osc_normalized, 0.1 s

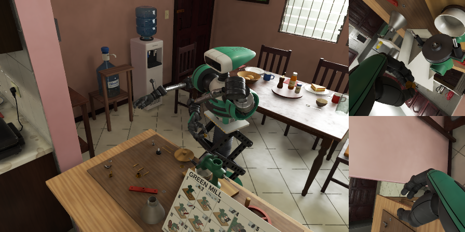R 524 -289 183, 74 67 -5, 56 -66 -50, 26, tips 15 26 125, 23 67 125, 6 68 125, -10 40 66, -22 39 59. L 348 283 267, -18 98 -2, -86 -14 49, 9, tips 15 -36 124, 24 -60 125, 6 -59 125, -10 -43 56, -22 -42 51. Base. Camera 981 1163 1026, -39 -76 -52, -90 44 4

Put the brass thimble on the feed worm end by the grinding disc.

[0.000, 0.000, 0.000, 0.000, 0.000, 0.000, 0.45, 0.000, 0.000, 0.000, 0.000, 0.000, 0.000, 0.000, 0.000, 0.000, 0.000, 0.000, 0.000, 0.000, 0.000, 0.000, 0.021, 0.002, -0.093, 0.000, 0.000, 0.000, 1.00, 0.000, 0.000, 0.000, 0.000, 0.000, 0.000, 0.000, 0.000, 0.000, 0.000, 0.000, 0.000, 0.000, 0.000, 0.000, 0.000, 0.000, 0.000]
